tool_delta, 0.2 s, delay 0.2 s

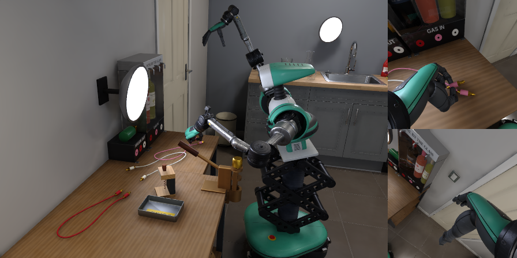R 126 213 1943, 0 100 0, -100 0 8, 96, tips 15 -12 123, 21 106 124, 4 106 125, -13 107 122, -28 104 102. L 20 694 1582, 23 88 41, 95 -11 -30, 1, tips 18 -35 106, 18 -57 108, 6 -45 62, -10 -42 56, -22 -41 51. Base. Camera 720, 1 37 93, 100 -2 0

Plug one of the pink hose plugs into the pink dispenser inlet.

R500500500 L508455497511516451499t502487493i503513492m500500500r500498500l500499500 B500500500
